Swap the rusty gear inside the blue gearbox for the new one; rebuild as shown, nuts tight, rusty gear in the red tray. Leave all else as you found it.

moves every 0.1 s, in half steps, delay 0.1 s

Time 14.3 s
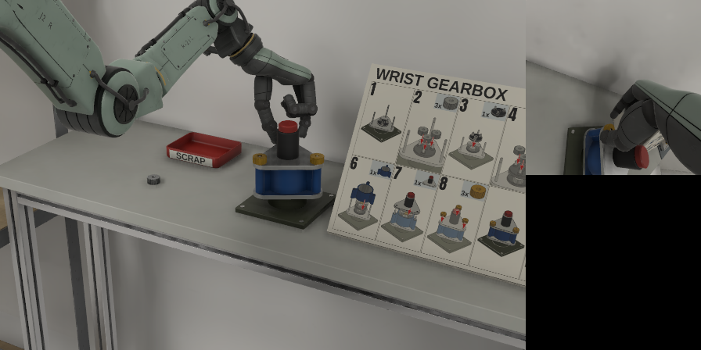C524 R510645627515596475590497543021t523527649i520580650m508553590r487549580e439602548

R521502481t495507499
R508504473t493509498
R485504471t496511498
R463502481t500505499
R456498496t502499500
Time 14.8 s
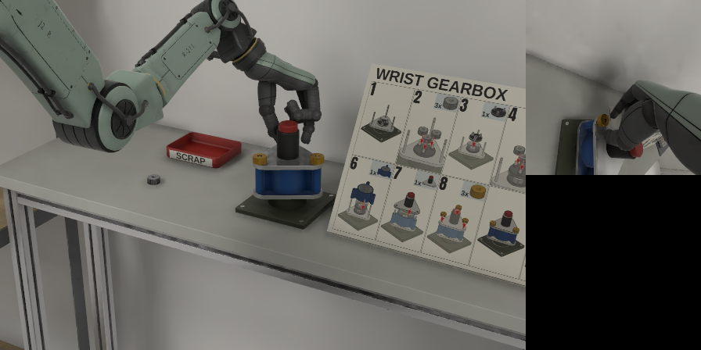C524 R507645621515596475590497543013t517535648i520580650m508553590r487549580e437607543

R474500508t503497501
R492502517t502497501
R494500523i501495499
R488500525t501499500i501494499
R482500520i501492499
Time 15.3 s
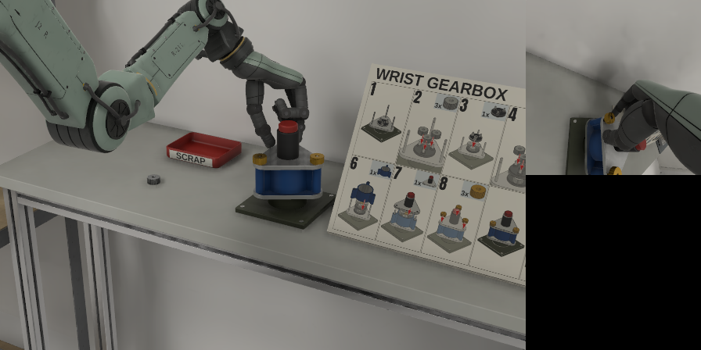C524 R505645624515596475591497542019t519532649i519587651m508553590r487549580e435605545

R481500515i501490499
R499500520i501488498
R519500528i501487498
R535500520i501492498
R541500506i500502500
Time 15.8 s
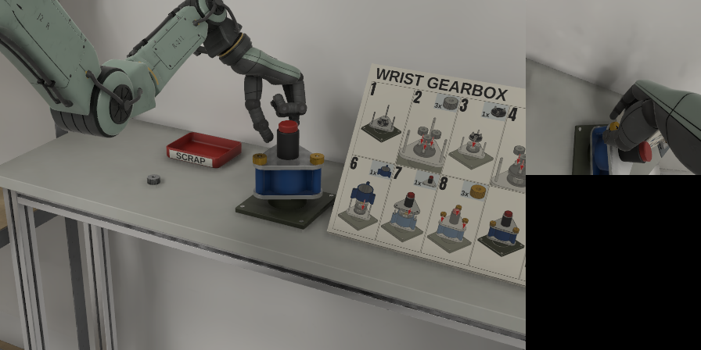C524 R507645630515595474590497543013t519531648i521575649m508553590r487549580e438601550

R525500490i499505501
R507496481i499506501
R503500476
R510502476t496504500
R520502479t495505499
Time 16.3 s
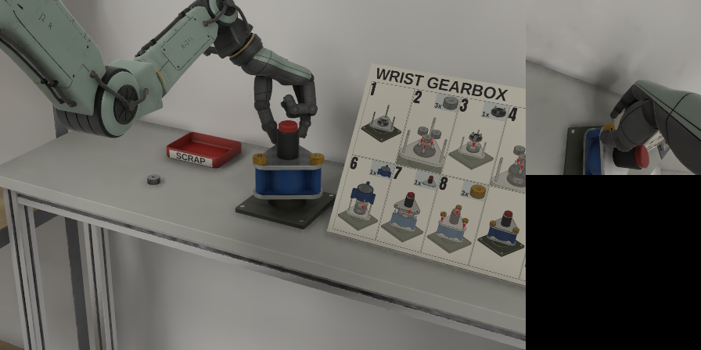C524 R511645626515596475590497543021t523526649i520581650m508553590r487549580e439602548

R524502482t494507499
R508504473
R484504470t496511498
R463502481t500505499
R457500497t502499500
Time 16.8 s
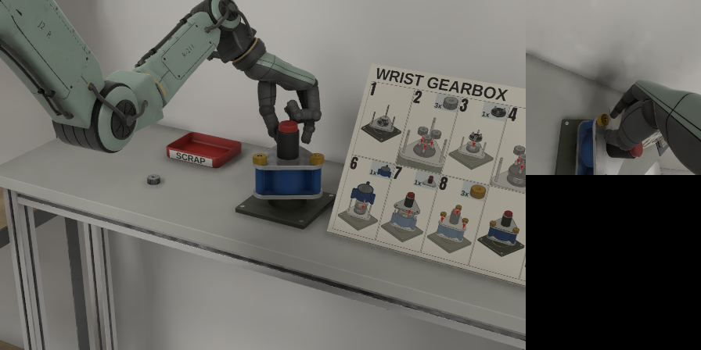C524 R508645621515596475590497543012t517535648i520581650m508553590r487549580e437607543

R472500509t503497501
R492500517t502497501
R495500525t501498501i501494500
R488502525t501498500i501493499
R481500518i501492499
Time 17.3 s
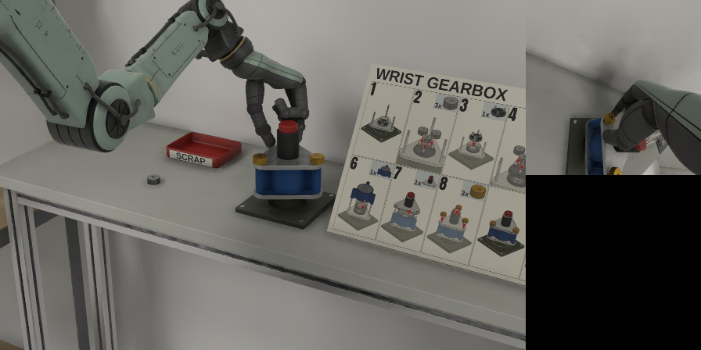C524 R505645625515596475591497542020t519531649i519587651m508553590r487549580e435605545

R482500512i501490498
R499500520i502488498
R519500528i502487498
R535500520
R541500506i499502500
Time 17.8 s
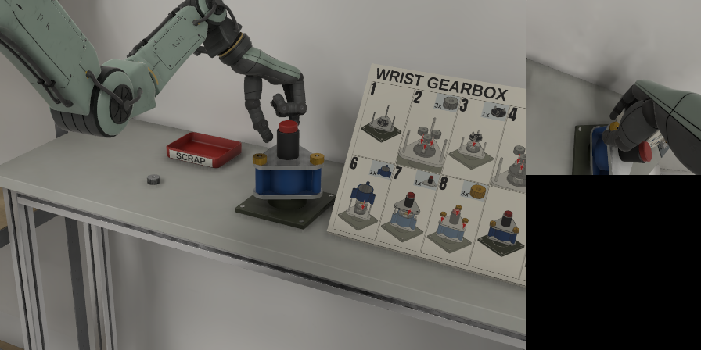C524 R508645630515595474590497543014t520531648i521575649m508553590r487549580e438601550

R525500490i499505501
R507498481t500501500i499505501
R503500476t497504500
R510500476t495504500
R520502479t495505499i500501500
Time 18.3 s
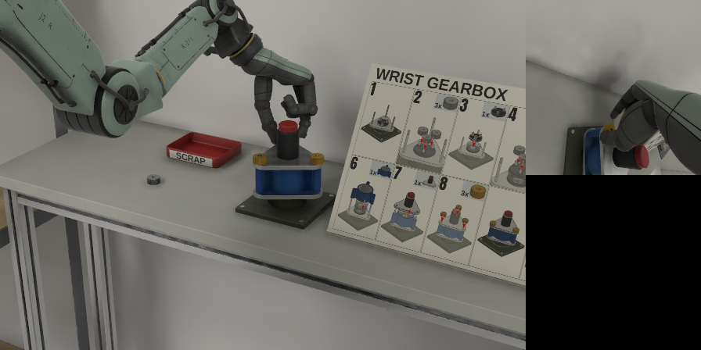C524 R510645627515596475590497543021t523527650i520580650m508553590r487549580e439602548

R522504483t494507499
R508506473t493510498
R489504469t496512498
R484500480
hold
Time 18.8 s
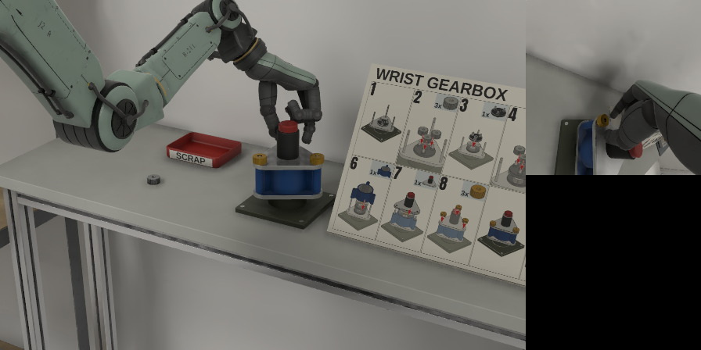C524 R511645621515596475590497543010t517537648i520581650m508553590r487549580e438606543

R497500499t500499500
Rt501497500
R497500499t501496501
R480500499t502496501
R463500503t502496501
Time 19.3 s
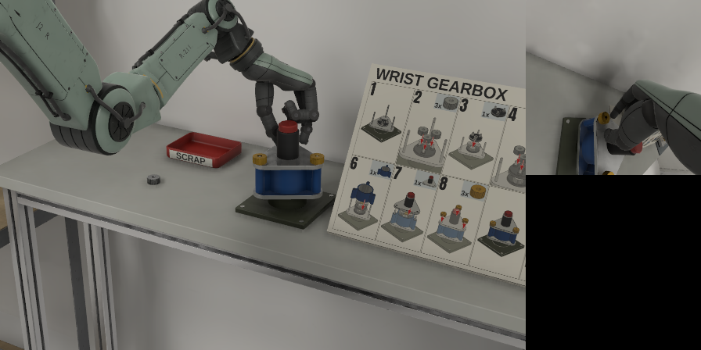C524 R509645621515596475590497543014t518534648i520581650m508553590r487549580e436607543

R475500510
R492500517
R494502523t501498500i501495499
R490502524t500499500i501493499
R483500518i501492499
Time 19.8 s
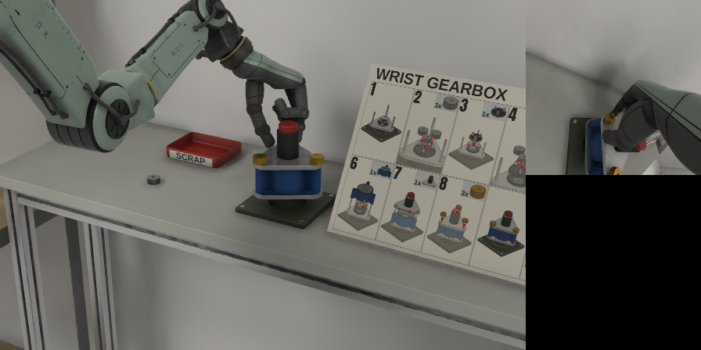C524 R505645625515596475591497542020t520531649i519587651m508553590r487549580e435605545

R480500513t500501500i502491499
R496500522t500501500i502489498
R517500529i502487498
R535500520i500493498
R541500504i499502500
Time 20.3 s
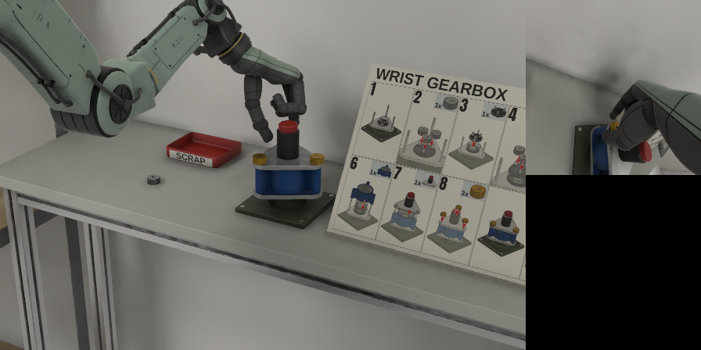C524 R507645630515595474590497543014t520531649i521575649m508553590r487549580e438601550

R525500490i499505501
R507498481
R504500478
R510502476t495503499
R520502479t494504499
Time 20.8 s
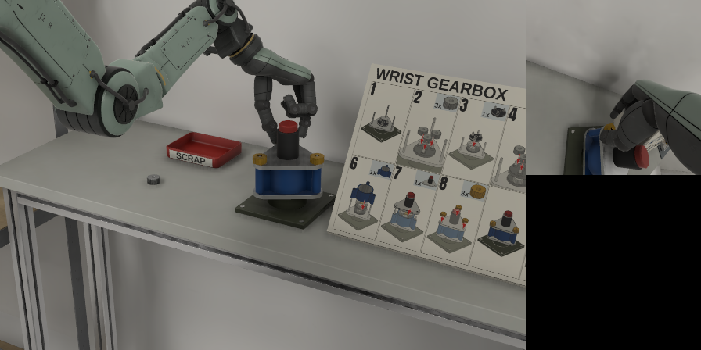C524 R510645627515596475590497543020t523527649i521580650m508553590r487549580e439602548

R523502480t494506499
R507504474t495509499
R480500475t499508499
R460500484t501502500
R456500496t502499500
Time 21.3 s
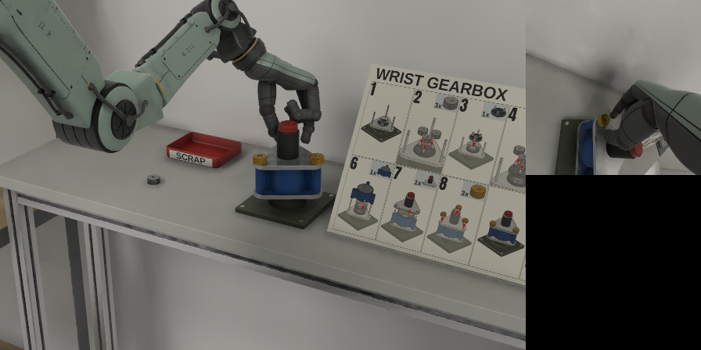C524 R507645621515596475590497543013t517534648i520580650m508553590r487549580e436607543

R474500508t503497500
R495502518
R496502522
R490500521i501493499
R482500517i501492499
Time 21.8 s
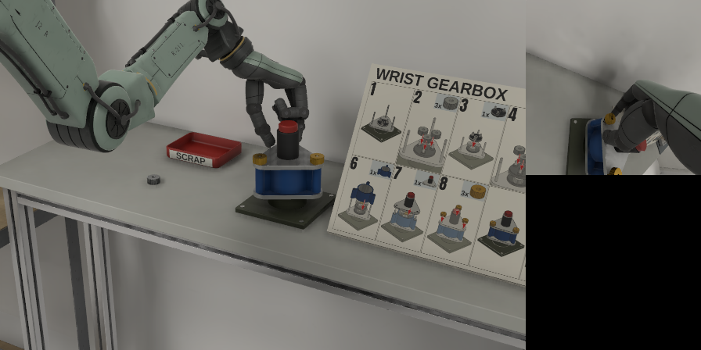C524 R505645625515596475590497542019t519532648i520586651m508553590r487549580e435605545

R483502511i501491499
R500502517i501490498
R518500527i501489498
R535500520i500495499
R541500506i499502501
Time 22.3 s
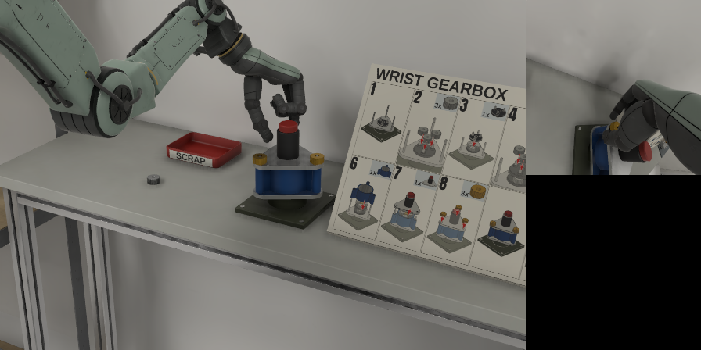C524 R509645630515595474590497543014t519531648i521576649m508553590r487549580e438601550

R525500490i499505501
R507498481
R503500476t497503500
R512500478t496504500
R518500483t497505500
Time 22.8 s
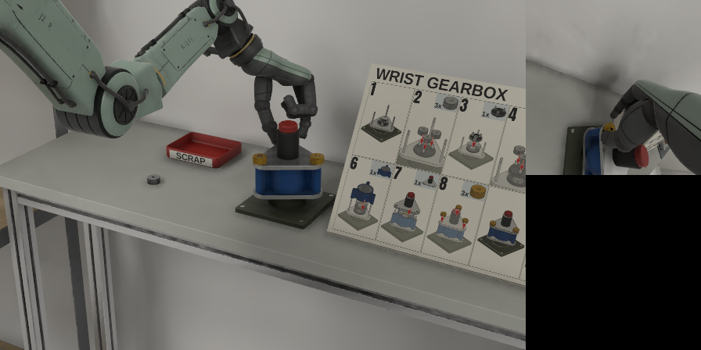C524 R511645626515596475590497543022t519526649i520580650m508553590r487549580e439602548

R519504485t497507499
R503502479t500508499
R483500475t502508499
R474498498
R478498525i500498500
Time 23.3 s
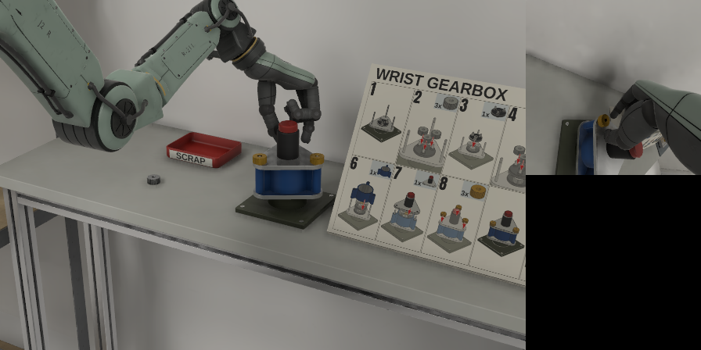C524 R509644623515596475590497543012t518535648i520580650m508553590r487549580e437605544

R488500525t501503500i500495500
R498502511t501506500i501492500
R500502500t501500500i501495500
Rt501500500i500499500
Rt502505498i501494498m500500499r500500499
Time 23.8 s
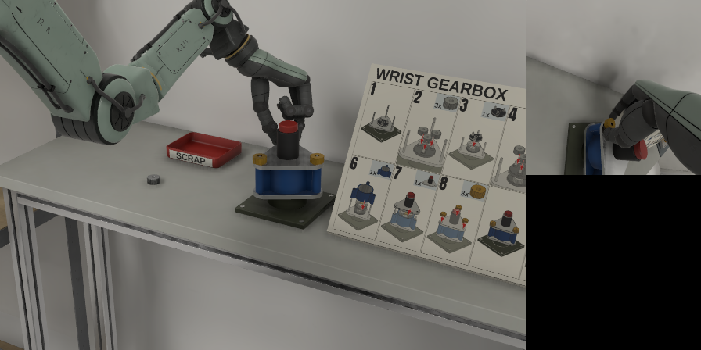C524 R508645625515596475590497543010t519535649i521576651m508553590r487549580e437604547

Rt501511497i501489496m500499496r500500496
R500498500t501514496i502486495
R500496500i502487496m500500496r500500496
R500492500m500500496r500500497
R500492500i502488497m500500496r500500497
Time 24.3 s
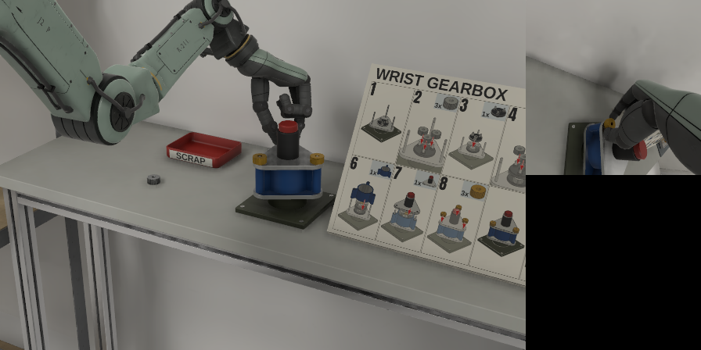C524 R508644625515596475590497543008t518537648i521574650m508552584r487549574e437604547

Rm500500496r500500497
R500498500m500500496r500501497
hold
Rt502513497m500500496r500501497
R500496500
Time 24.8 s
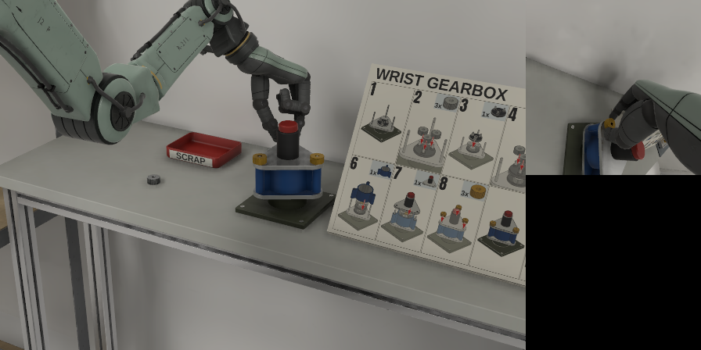C524 R508643625515596475590497543008t518537648i521575650m508552579r487550571e437604547

R497480499t502510498i501490497m500501497r500501497
R492466503t502509498i501491497
R458482516i501492498m500501499r500501498
R420512528t501508498
R403532534i501493498
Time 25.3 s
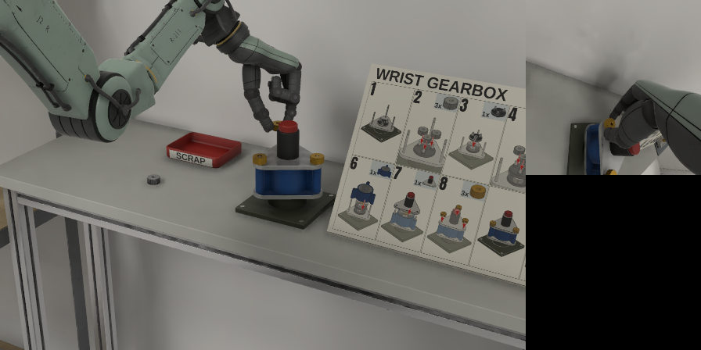C524 R499640629515596475590497543009t519537648i521575650m508554576r487551567e433604548

R398542538
R398546538
R398546535t501507498
R398544535
R399544537
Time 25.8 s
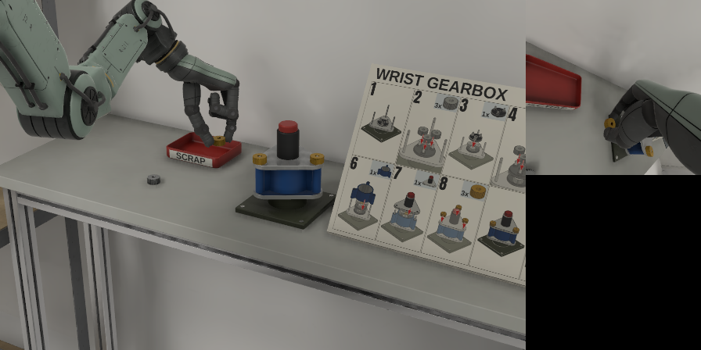C524 R470653639515595475590497543009t519536648i521575650m508554576r487551567e421604552

R399546537i501494498
R399546537
R405540535
R418536529
R440526521
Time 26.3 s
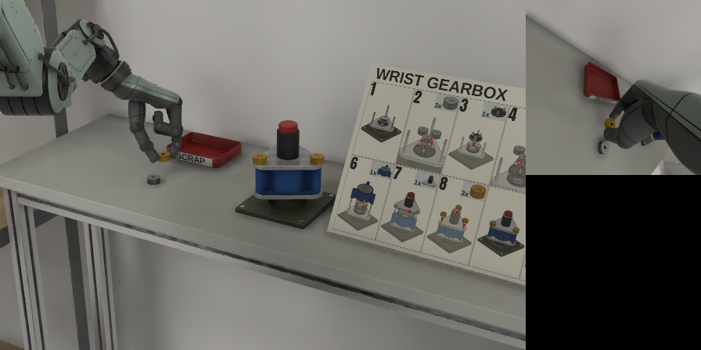C524 R444665648516595474590497543009t519537648i521575650m508554576r487551567e410597561

R460516512
R481506508
R497502502
hold
hold
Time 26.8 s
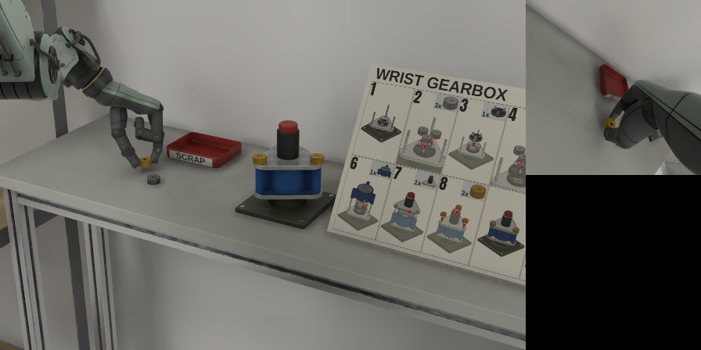C524 R438667650515596475590497543009t519537648i521575650m508554576r487551567e407594564

R502506499
R501512497
R501512497
R500510500t501505499i501495499
Rt500502500i500498500
